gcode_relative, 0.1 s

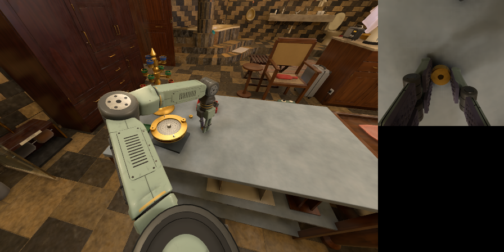R 746 -118 21, 0 0 -100, 82 57 0, 23. Base. Head -3 44. Camera 238 -5 525, 72 -4 -69, -5 -100 0

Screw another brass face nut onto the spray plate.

G91 G1 X0.2 Y0.1 Z13.7 A0.0 B0.0 C12.0 S0.2
